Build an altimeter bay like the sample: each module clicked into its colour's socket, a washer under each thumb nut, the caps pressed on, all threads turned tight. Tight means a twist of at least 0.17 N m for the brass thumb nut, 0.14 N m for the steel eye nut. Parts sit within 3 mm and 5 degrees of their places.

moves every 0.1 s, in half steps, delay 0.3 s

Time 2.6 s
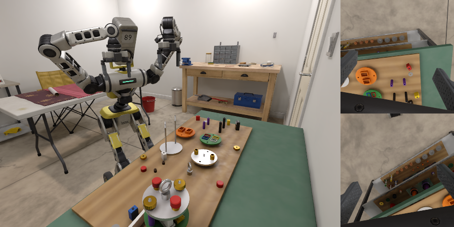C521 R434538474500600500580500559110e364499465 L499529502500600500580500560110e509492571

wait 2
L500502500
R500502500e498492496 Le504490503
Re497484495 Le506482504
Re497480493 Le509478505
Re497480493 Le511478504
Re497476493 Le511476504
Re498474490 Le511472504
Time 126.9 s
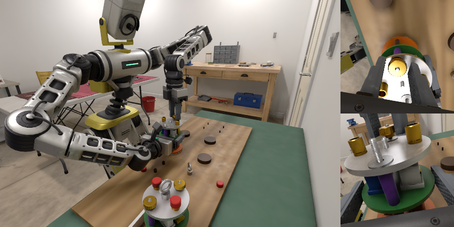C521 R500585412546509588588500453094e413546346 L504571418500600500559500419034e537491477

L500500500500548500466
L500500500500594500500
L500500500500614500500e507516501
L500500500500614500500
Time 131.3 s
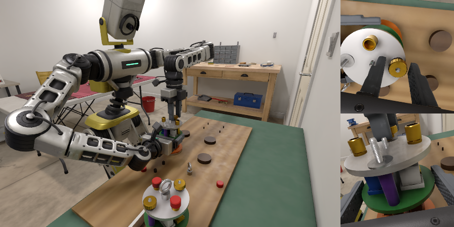C521 R500585412546509588588500453094e413546346 L504571418500600500557500582034e543508478

L500500500500386500500
L500500500500386500500
L500500500500386500500e499486503
L500500500500386500500
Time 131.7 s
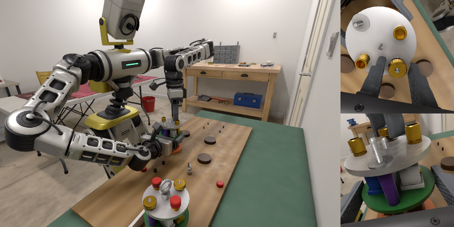C521 R500585412546509588588500453094e413546346 L504571418500600500477500597034e542506478

L500500500500386500500
L500500500500386500500
L500500500500386500500e496482500
L500500500500386500500
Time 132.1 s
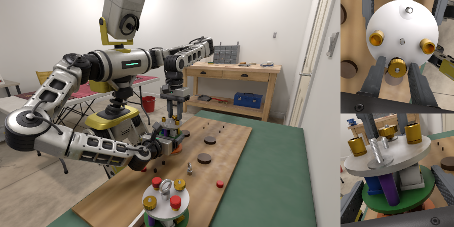C521 R500585412546509588588500453094e413546346 L504571418500600500413500549034e542504478

L500500500500386500500
L500500500500386500500
L500500500499386498500
L500500500500386500500
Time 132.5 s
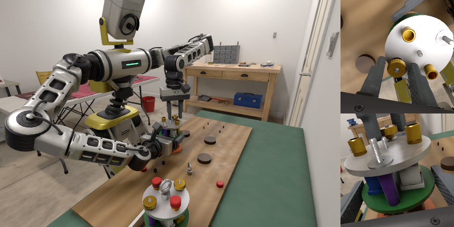C521 R500585412546509588588500453094e413546346 L504571418500600500405500468034e541500478

L500500500500386500500e493480499
L500500500500386500500
L500500500500386500500
L500500500500386500500
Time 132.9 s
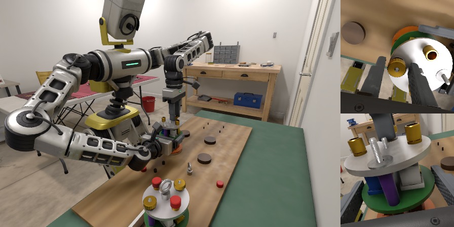C521 R500585412546509588588500453094e413546346 L504571418500600500461500408034e540498478

L500500500500392500500e488474497
L500500500500432500500
L500500500500474500500
hold
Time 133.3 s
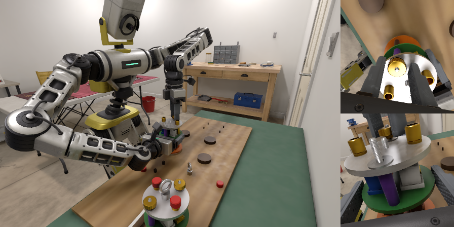C521 R500585412546509588588500453094e413546346 L504571418500600500542500409034e538493477

hold
L500500500500548500466
L500500500500594500500
L500500500500614500500
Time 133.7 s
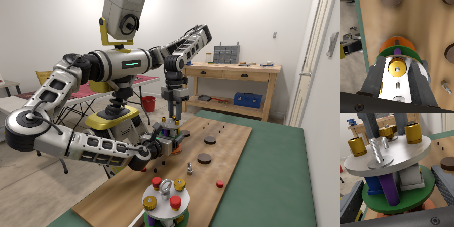C521 R500585412546509588588500453094e413546346 L504571418500600500568500426034e537491477

L500500500500614500500
L500500500500614500500
L500500500500614500500
L500500500500614500500
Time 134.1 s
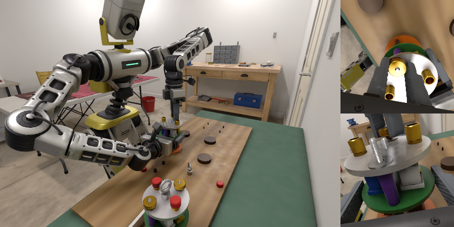C521 R500585412546509588588500453094e413546346 L504571418500600500510500400023e539495477

L499500498500614500500
L499500498500614500500e502508499
L499500498500616500500
L499500498500616500500
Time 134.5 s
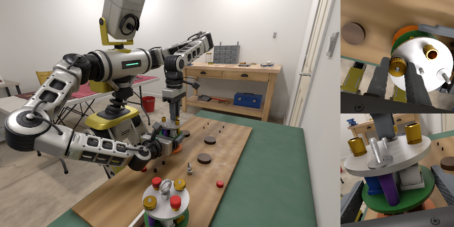C521 R500585412547509588588500453094e413546346 L504571418500600500441500419023e541499478

L499500498500614500500
L499500498500614500500
L499500498500614500500
L499500498500614500500
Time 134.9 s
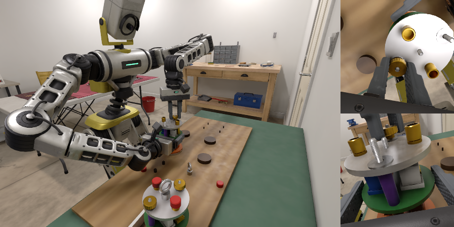C521 R500585412547508588588500453094e413546346 L504571418500600500400500490023e541501478

L499500498500614500500
L499500498500614500500e503506501
L499500498498616501500
L497500499498616501500
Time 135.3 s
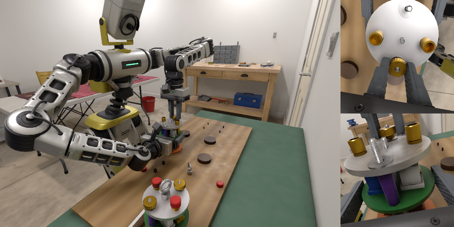C521 R500585412547508588588500453094e413546346 L504571418500600500426500567023e542505478

L497500499500614500500
L497498499500614500500
L498500501500614500500
L500500500500614500500
